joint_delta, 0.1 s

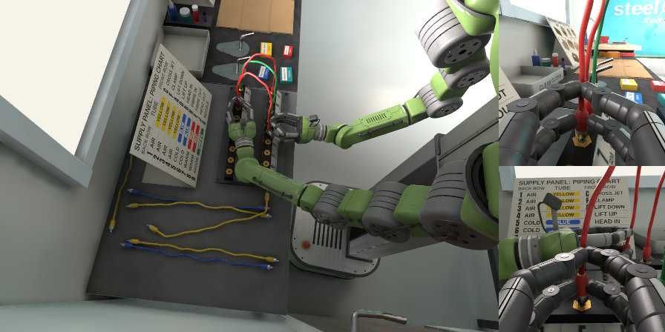R joints -23 -44 16 96 24 37 49, 422 -134 879, 99 10 8, 10 -100 1, 0, tips 19 0 144, 18 8 148, -18 10 145, -18 -12 145. L joints -22 17 3 53 124 -61 -9, 554 -201 882, 33 -94 5, -94 -33 -2, 0, tips 18 4 147, 18 -6 146, -18 -11 145, -18 11 145. Torso joints 710. Base. Camera 422 403 1776, 5 -38 -92, -98 -19 3

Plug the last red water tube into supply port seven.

R502513491482486506512501t500528479i500452458m500457466r500543467 L500518484472517493475501t500465473i500546461m500544467r500457468 B500500500
